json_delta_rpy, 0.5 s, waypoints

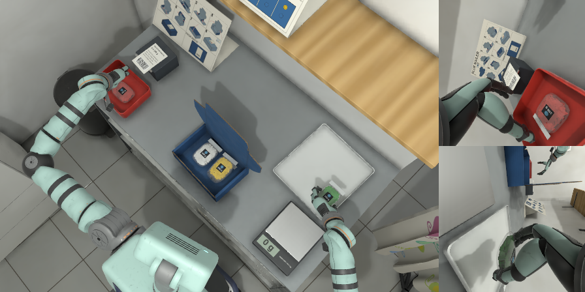R 616 -164 85, 64 1 -77, 4 100 5, 58, tips 13 4 104, 19 75 105, 4 74 105. L 436 651 122, 3 38 -93, -100 1 -2, 76, tips 13 5 104, 18 -83 105, 3 -84 105. Base. Camera 195 -138 1511, 21 24 -95, 69 -73 -3

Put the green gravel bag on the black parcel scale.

{"right": {"position": {"x": -117.5, "y": 3.4, "z": -9.6}, "rotation": {"roll": 0.0, "pitch": 0.6, "yaw": 1.8}, "grip": 0.53, "thumb": {"thumb_x": 1.1, "thumb_y": 21.3, "thumb_z": -2.0}, "index": {"index_x": -1.4, "index_y": -14.7, "index_z": -0.2}, "middle": {"middle_x": 0.3, "middle_y": -7.7, "middle_z": -0.8}}, "left": {"position": {"x": -0.4, "y": 0.0, "z": 0.2}, "grip": 0.95, "thumb": {"thumb_x": 0.3, "thumb_y": 0.2, "thumb_z": 0.0}, "index": {"index_x": -0.1, "index_y": 0.0, "index_z": 0.0}, "middle": {"middle_x": 0.1, "middle_y": -0.2, "middle_z": 0.0}}, "base": {"forward": 0.0, "left": -0.1, "turn_left": 0.0}}
